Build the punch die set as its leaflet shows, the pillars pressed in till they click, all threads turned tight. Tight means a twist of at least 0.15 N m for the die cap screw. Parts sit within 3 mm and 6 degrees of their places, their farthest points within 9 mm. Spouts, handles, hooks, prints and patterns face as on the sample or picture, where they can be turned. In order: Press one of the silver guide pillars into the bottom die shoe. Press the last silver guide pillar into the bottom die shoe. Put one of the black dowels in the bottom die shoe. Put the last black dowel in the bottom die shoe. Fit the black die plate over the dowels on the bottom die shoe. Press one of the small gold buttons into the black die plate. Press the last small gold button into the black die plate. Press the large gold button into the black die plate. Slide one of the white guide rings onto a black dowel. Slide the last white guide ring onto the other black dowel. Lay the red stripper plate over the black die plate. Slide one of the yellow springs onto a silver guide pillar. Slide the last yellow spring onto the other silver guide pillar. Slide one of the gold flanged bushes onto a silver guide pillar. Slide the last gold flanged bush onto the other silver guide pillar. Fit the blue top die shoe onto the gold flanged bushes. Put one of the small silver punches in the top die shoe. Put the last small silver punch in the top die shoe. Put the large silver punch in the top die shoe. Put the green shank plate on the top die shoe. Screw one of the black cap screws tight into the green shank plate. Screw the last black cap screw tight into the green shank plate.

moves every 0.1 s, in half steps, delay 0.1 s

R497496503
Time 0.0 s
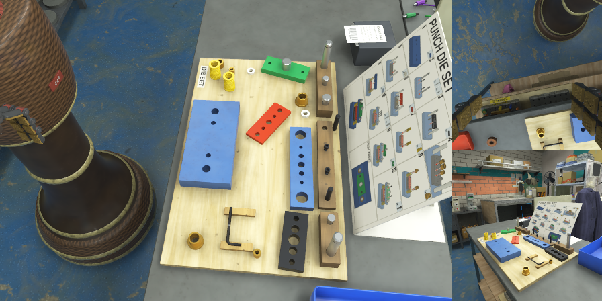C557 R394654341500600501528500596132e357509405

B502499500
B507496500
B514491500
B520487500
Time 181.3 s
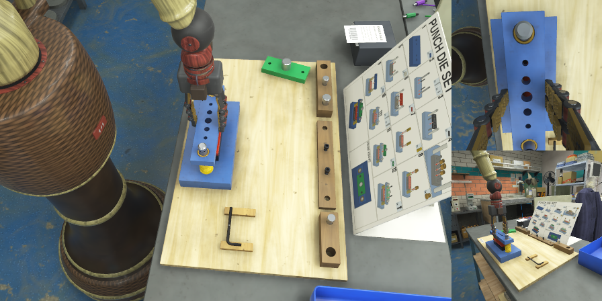C557 R477696399501600500599499489055e429533404

hold
R496506498501500501510
R497500500
hold
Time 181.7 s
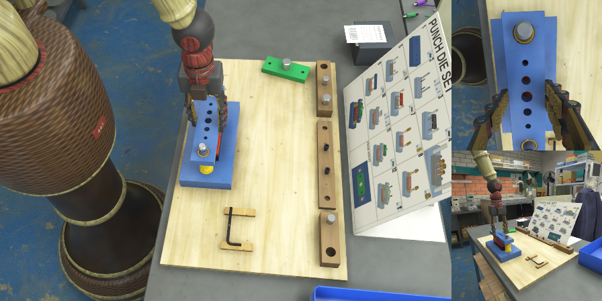C557 R477696399500600500599500489055e429533404

R497498500500500500500
hold
hold
hold
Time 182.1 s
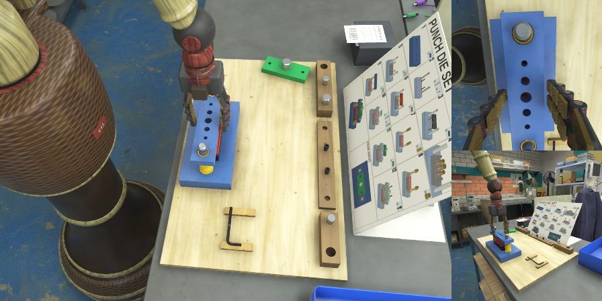C557 R477696399500600500599500489066e429533404

hold
R496498498
hold
hold
R499478499
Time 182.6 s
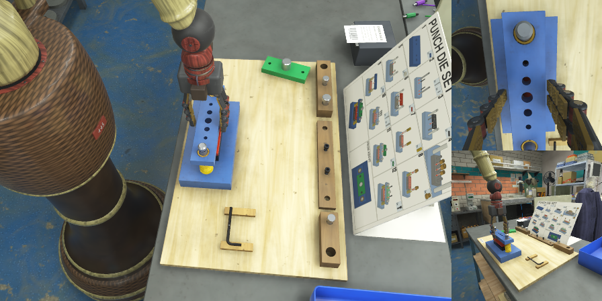C557 R477696399500600500599500489066e429533404

R497454497
R503422492
R514412482500500500468
R547440457
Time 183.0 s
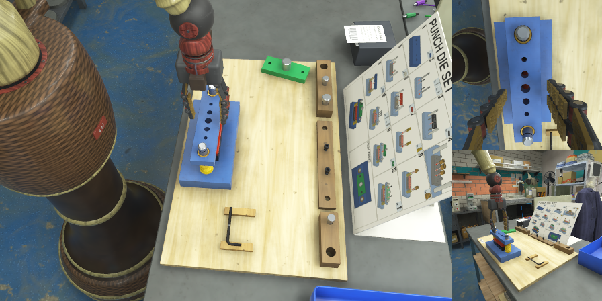C557 R479683398501600500599499490066e421524404

R578482429
R596510415
R599516413
R593516415
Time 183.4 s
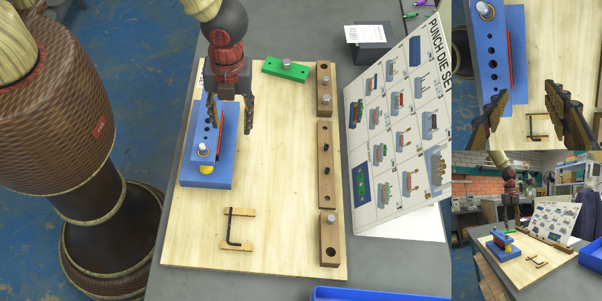C557 R498683382499600501599501489051e433531395

R587512418
R587512418
R590514418
R593516415
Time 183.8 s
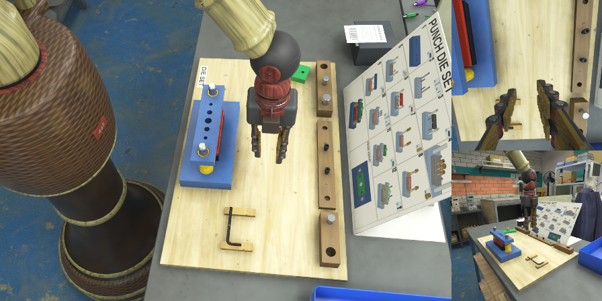C557 R517686364499600501599501489034e445543386

R595518417
R595516417
R589518419
R577532430
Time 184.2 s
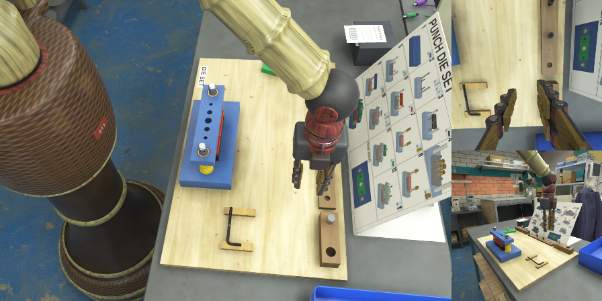C557 R538691347499600501599501489034e456559376

R559550446
R533552470
R510542491
R499520501
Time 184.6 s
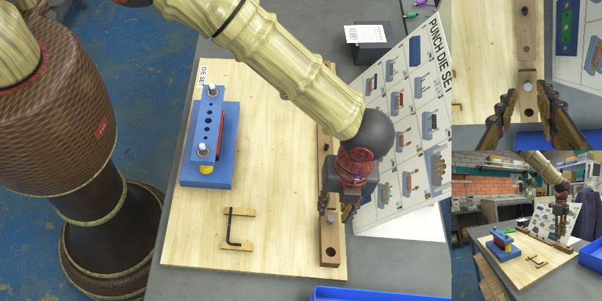C557 R546702339500600501599501489034e463574372

hold
hold
hold
R500498500
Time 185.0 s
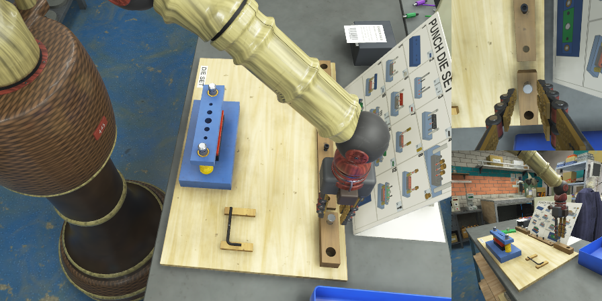C557 R546702339500600500599500489034e463574372

hold
R499496501
R499496501
hold
hold
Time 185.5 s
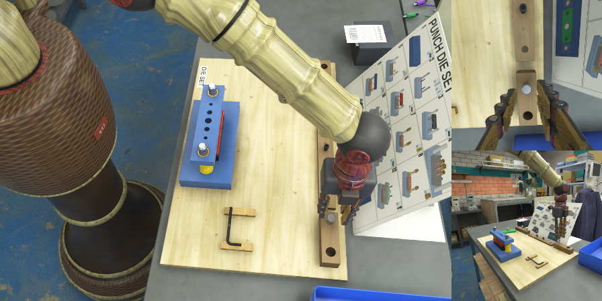C557 R546702339500600500599500489034e463575372

R499512501
R499524501500500500474
R496526501
R497512500
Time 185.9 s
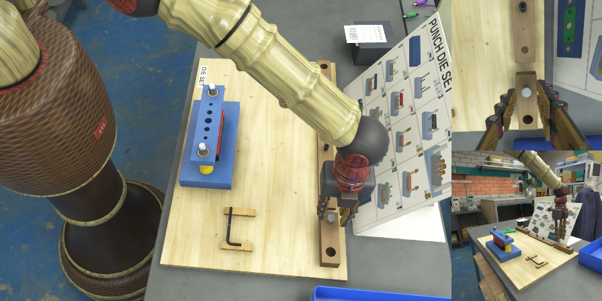C557 R546707339500600500599500489034e464578372

R497502500
hold
hold
hold
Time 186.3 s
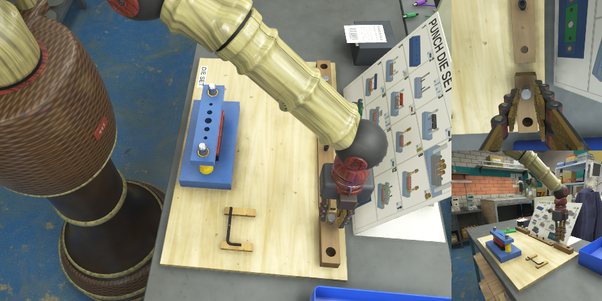C557 R546708339500600500599500489017e464578371

hold
hold
hold
hold
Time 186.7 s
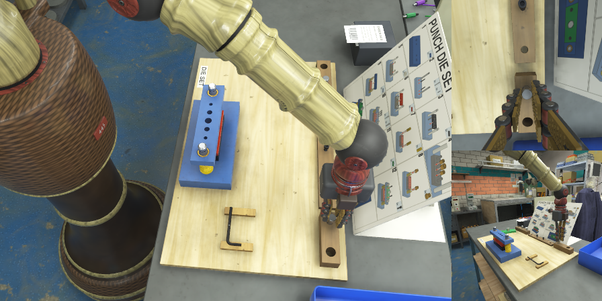C557 R546708339500600500599500489016e464579371

R496496501
hold
hold
hold
R496476501
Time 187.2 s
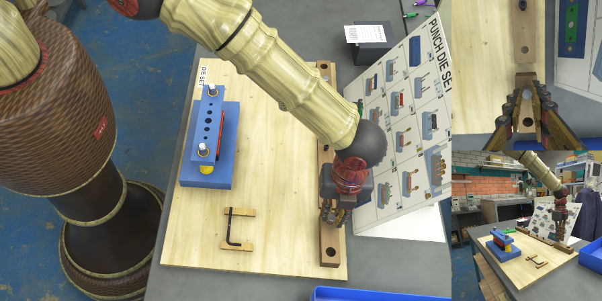C557 R546708339500600500599500489015e464578372

R496454501
R496432501
R490424504
R466426522
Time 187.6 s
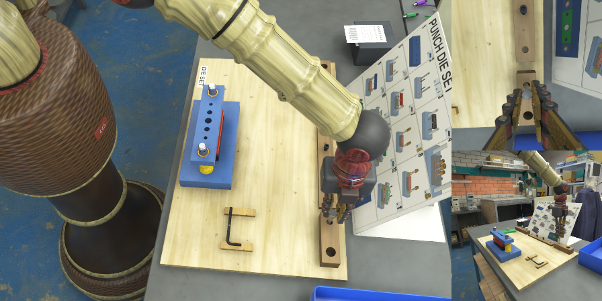C557 R546698340501600500599499489015e461569373

R437438547
R413452565
R402462573
R397470577
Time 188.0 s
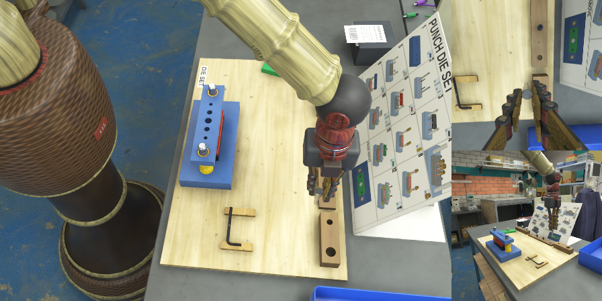C557 R532686350502600499599498489015e450549380

R397472577
R397472574
R396472576
R396470576
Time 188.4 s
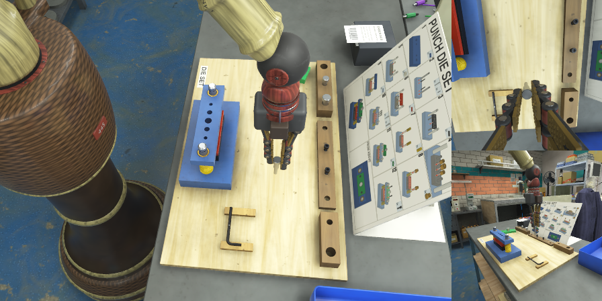C557 R511680367501600499599498490015e436534389

R396470576
R396470576
R399472573
R411480565
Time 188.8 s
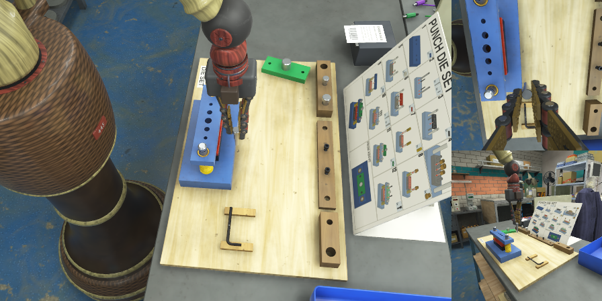C557 R489674383501600499599498489015e421522399

R424492553
R455508533
R480522513
R494518503
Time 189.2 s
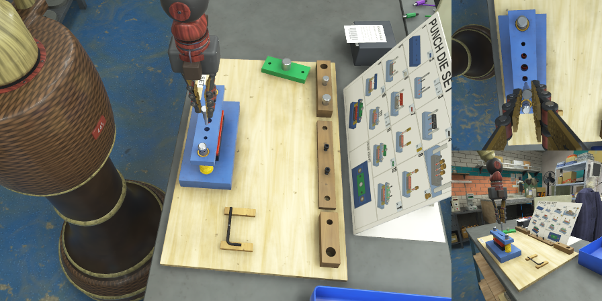C557 R476674393501600499599499490015e416520402

hold
hold
hold
R494496500
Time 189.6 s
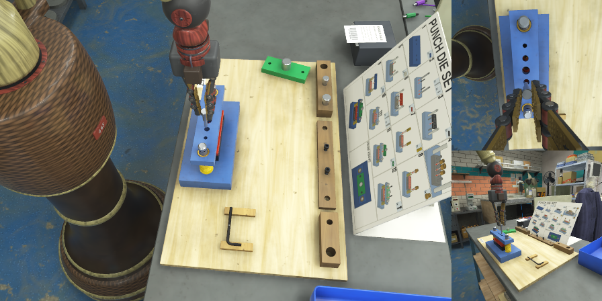C557 R476676393500600500599500489015e416520402

hold
hold
R499498496
hold
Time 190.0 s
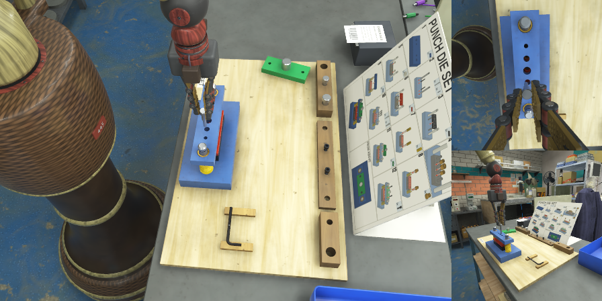C557 R476676393500600500599500489015e417520402

Re500512500
hold
hold
R499508499501500499500
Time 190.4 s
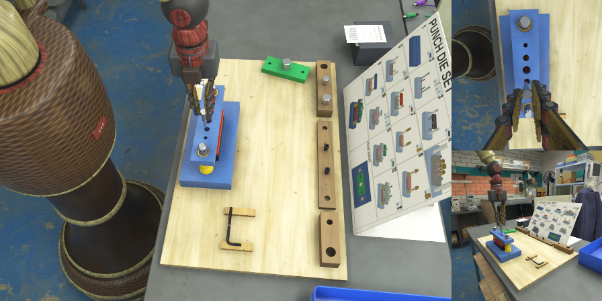C557 R476676393500600500599500489015e416521402

R500518497503500494500
R497528497
R497530497
R497528500
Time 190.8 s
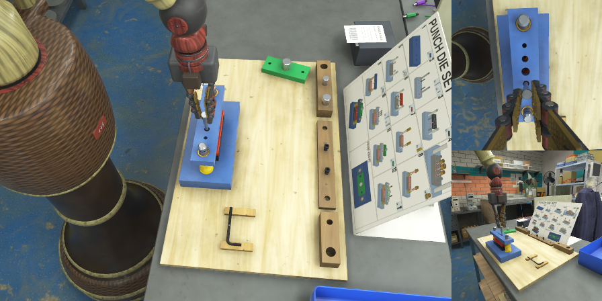C557 R476681393502600501599498489015e419524401

R497524500
R496520498500500497500
R494516497500500494500
R493514498500500494500
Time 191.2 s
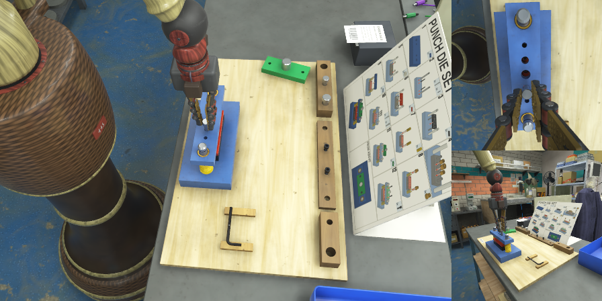C557 R476687393503600501599497489015e422526400

R496514498
R497514500
R497512500
R496514498
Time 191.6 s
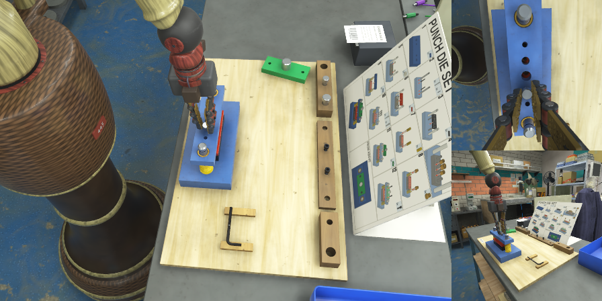C557 R476690393505600501599495489015e423528400

R493514498
R493510498
hold
hold
